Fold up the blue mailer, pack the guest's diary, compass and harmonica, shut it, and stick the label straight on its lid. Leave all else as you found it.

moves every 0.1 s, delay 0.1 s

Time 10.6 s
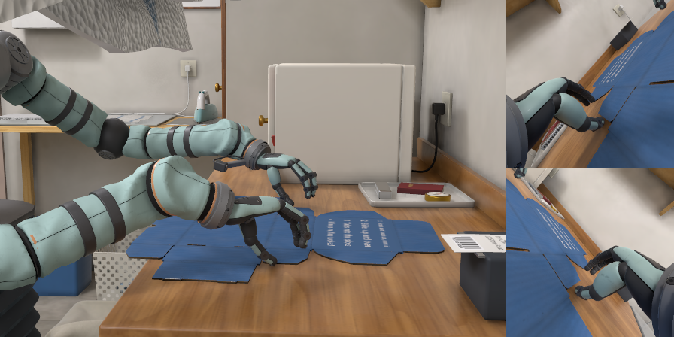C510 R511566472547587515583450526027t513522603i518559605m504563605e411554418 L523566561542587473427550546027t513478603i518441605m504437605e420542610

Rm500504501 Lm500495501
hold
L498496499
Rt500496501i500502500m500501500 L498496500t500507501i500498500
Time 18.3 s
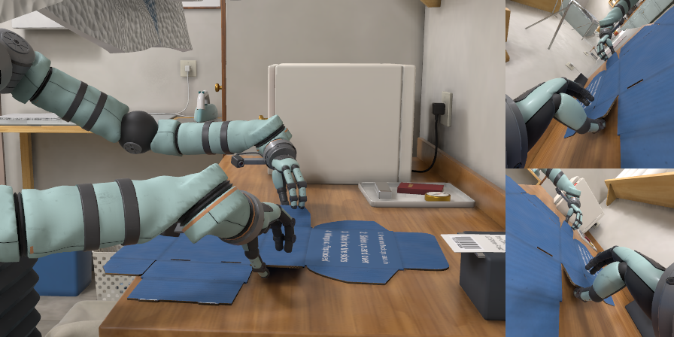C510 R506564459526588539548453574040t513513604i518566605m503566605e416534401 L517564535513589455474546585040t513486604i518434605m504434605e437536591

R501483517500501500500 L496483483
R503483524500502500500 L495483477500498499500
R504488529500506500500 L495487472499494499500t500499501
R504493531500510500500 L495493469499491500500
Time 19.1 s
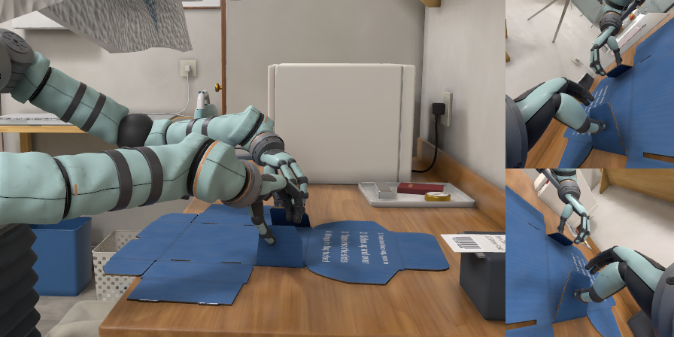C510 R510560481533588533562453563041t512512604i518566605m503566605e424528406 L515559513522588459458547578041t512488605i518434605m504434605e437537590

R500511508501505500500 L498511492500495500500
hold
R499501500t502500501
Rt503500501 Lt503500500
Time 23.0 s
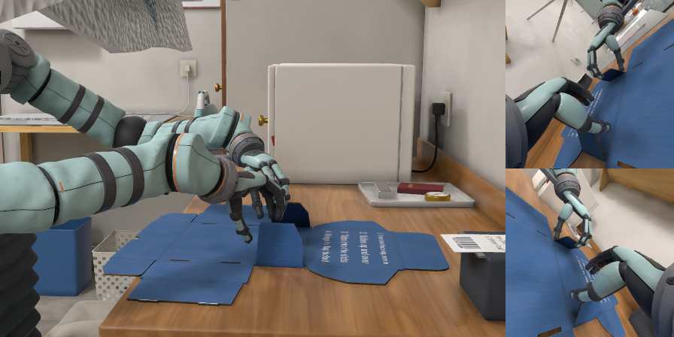C510 R503559483533589531564455562045t516508605i518566605m503566605e420531403 L507559512523589461456546577047t517494605i518434605m504434605e433539596

R464491466497487503500 L475490542503514502500
R469496459497487503500t498502500 L482496547503514502500t498497500
R478503454497488503500 L491503550503512501500
R486508450498489502500 L500508552503511501500
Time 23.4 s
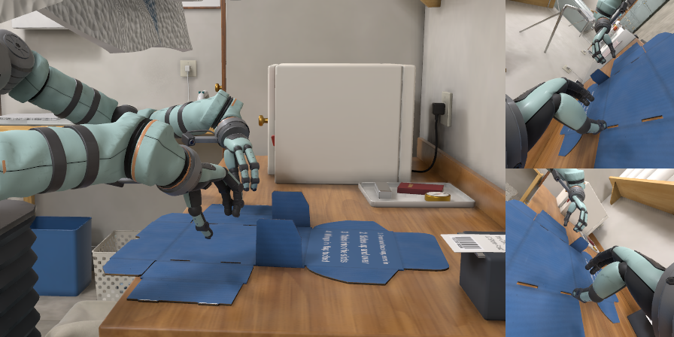C510 R486554469524592532553460575041t514512604i518566605m503566605e410520388 L495554531513591462470540586041t513488604i518434605m504434605e426534610

R489510449498490502500 L504510552503510501500
R490510450498490502500 L504510551503510501500
R491509457498491501500 L503509544503508501500
R492507466498494501500 L502506535502506500500
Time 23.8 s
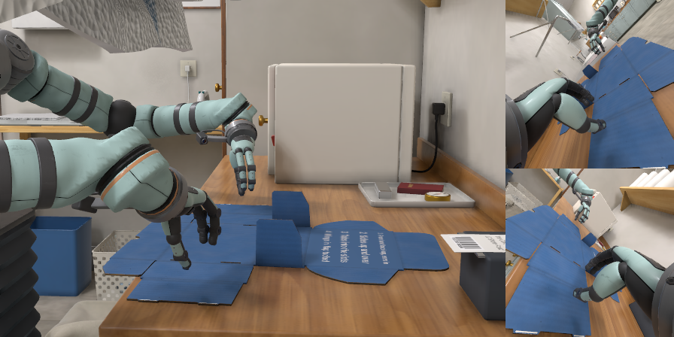C510 R481559447516593532542464584040t513513604i518566605m503566605e400521382 L496559553507593464483536592040t513487605i518434605m504434605e423532615

R495503481499497501500 L500502519501504500500
L499499506
hold
hold
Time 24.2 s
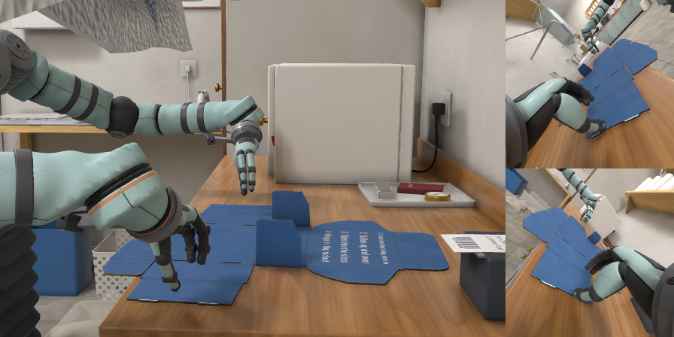C510 R479561438513594532537466586040t513513604i518566605m503566605e397521381 L496561562504594466489535593040t513487605i518434605m504434605e424530615

R498506501 L498507500
R498514502 L497514500
R499512503 L498512498
R499506505499499499500 L498506496
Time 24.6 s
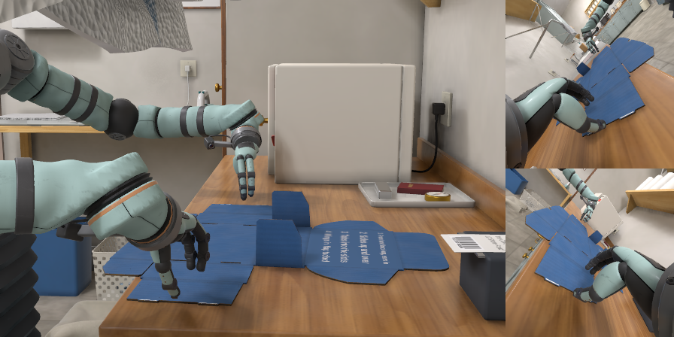C510 R478564438513594532537466586040t513513604i518566605m503566605e397523381 L496564562504594466489534593040t513487605i518434605m504434605e423532615

R500502507 L498502494
R500500507500500500500 L497501493
R500500505 L498501494t501500500
R501500502 L499501497500499500500
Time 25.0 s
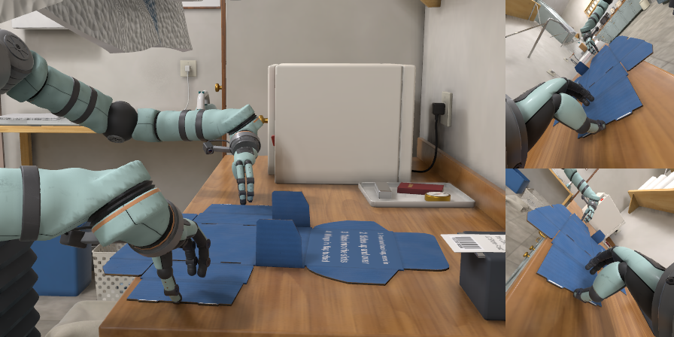C510 R478566440513594531536466587041t512512604i518566605m503566605e398524382 L495566560504594466489534593041t511488605i518434605m504434605e423533614

R505500501501499500500t501503500 L499501498500498500500t503497500
R510500500501497500500 L499501499500498500500
R512501499500497500500 L499501499499497500500
R513501500500497500500t499504500 L498501499499497501500t504497500
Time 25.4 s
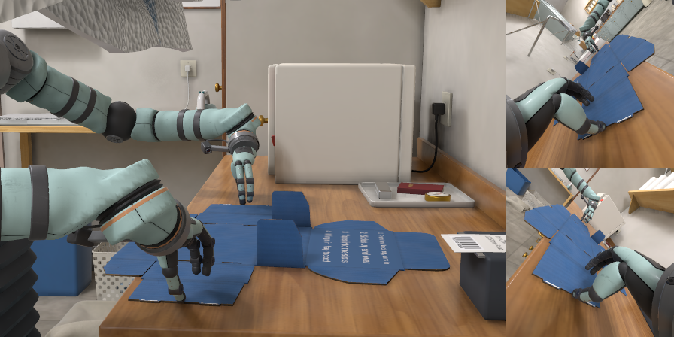C510 R481566441512594532534466588042t514511604i518566605m503566605e401525384 L495566560505594467487533593042t511488604i518434605m504434605e423533614

R513501500501497499500 L498501499499497501500t504496500
R511500500501497499500 L498500499499497500500t505496500
R507497501t498505500 L498497499
R502493501t498505500 L499493498499499500500t505496500
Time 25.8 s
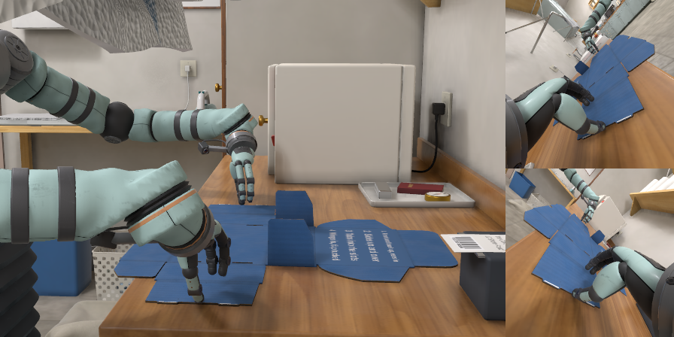C510 R486566440511594532531466589042t514511605i518566605m503566605e406526388 L495566560506594467482534593042t511488604i518434605m504434605e421533616

R499488502t499506500 L499488497t504495500
R498485503 L498485497
R499483505500500500500t501508500 L497483495t502493500
R499482507t502508499 L498482493
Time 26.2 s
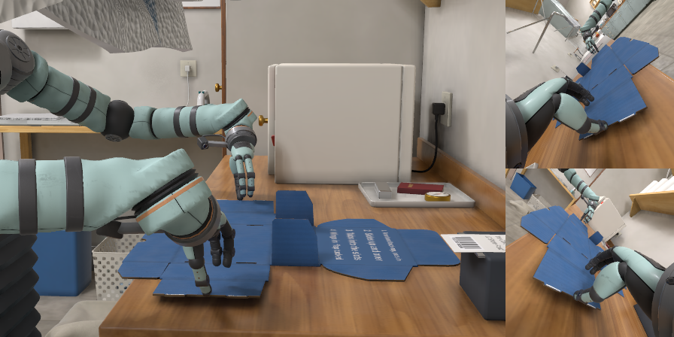C510 R487562440511594532530466589043t510510605i518566605m503566605e407524387 L495562559507594467481534592043t514490605i518434605m504434605e421532617

R500482510t504510499 L499482491t501491499
R500484512 L498483488t501489499
R500486514t505513499 L498485486t501488499
R500487514t506513499 L498488486t502487499
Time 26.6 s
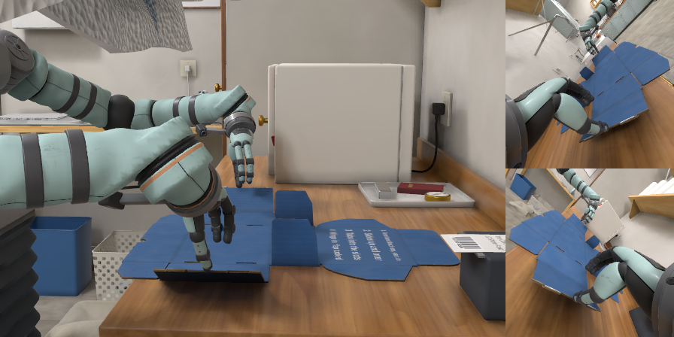C510 R487556443511594531530467589045t509508605i518566605m503566605e408521387 L494556557507594467481534592046t513492605i518434605m504434605e422529617

R499493510t506514499 L499493490t502486499
Rt507514499 Lt502485499
R500501503t507514499 Lt502485498
R500502502t508514498 L500502499t502485498
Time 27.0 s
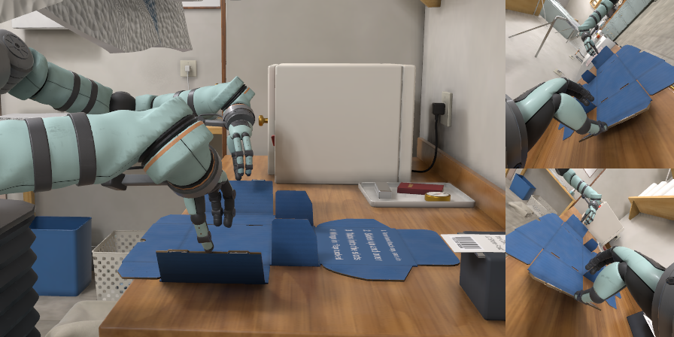C510 R487551447511594531530467590042t510511604i518566605m503566605e410519387 L494551553507594467481533592044t513491605i518434605m504434605e423528617

R499505496 L500505505t502485498
R499509488t508512498e496503498 L501509512
R498512484502501500500t507509499 L501512516499499500500
R498513483502502500500t506507500 L501512517499498500500t500491499
